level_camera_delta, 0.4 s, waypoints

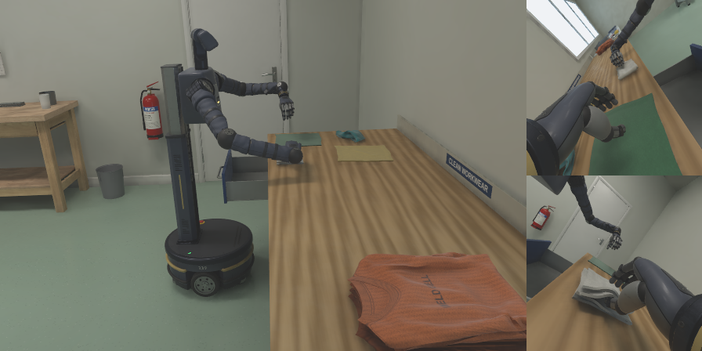R 100 647 2061, -2 70 71, 3 -71 70, 27, tips 15 26 124, 21 68 126, 4 68 125, -12 68 122, -27 70 109. L 102 552 2503, 3 95 -31, -12 31 94, 43, tips 15 -18 124, 21 -76 125, 4 -76 125, -13 -77 122, -27 -78 110. Base. Camera 1490, -2 34 94, 100 4 0

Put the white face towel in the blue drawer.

R500499499500500500505t500498500i500503500m500502500r500502500l500503500 L500500500500500500501t500500500i500500500m500500500r500500500l500500500 B500500500
